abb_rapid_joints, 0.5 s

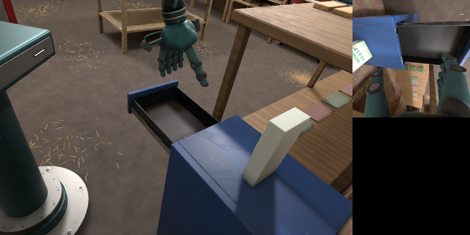R joints -18 39 118 6 6 -118, 574 150 255, 32 1 -95, -67 71 -23, 126, tips 0 -76 145, 35 74 147, 12 74 147, -12 74 147, -35 74 147. Camera 591 -432 567, -3 77 -64, 98 14 13
MoveAbsJ [-18.3,38.8,117.5,5.6,5.5,-118.0], vmax, fine, tool0;
g_MoveTo 126.1;
Set_thumb [0.0,-76.3,144.6];
Set_index [34.5,74.1,146.8];
Set_middle [11.5,74.1,146.8];
Set_ring [-11.5,74.1,146.8];
Set_little [-34.5,74.1,146.8];

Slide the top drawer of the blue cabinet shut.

MoveAbsJ [-38.6,45.5,117.8,19.3,7.6,-100.4], vmax, fine, tool0;
Set_thumb [0.0,-76.3,144.7];
Set_index [34.5,74.4,146.9];
Set_middle [11.5,74.5,146.9];
Set_ring [-11.5,74.5,146.9];
Set_little [-34.5,74.5,146.9];
